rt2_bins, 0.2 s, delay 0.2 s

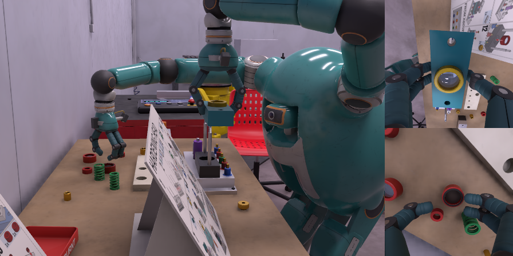R 621 -225 44, -1 -1 -100, -41 91 -1, 47, tips 0 -33 130, 12 31 131, -12 31 130. L 446 160 252, 0 0 -100, 94 -34 -1, 49, tips 0 34 145, 12 -32 147, -12 -32 146. Base. Camera 876 960 414, -41 -89 -22, -91 41 1

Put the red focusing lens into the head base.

0 136 98 129 130 128 121 160 128 128 128 128 128 128 128 128 128 128 128 128 128 128 128 186 128 128 128 128 128 128 128 128 128 128 128 128
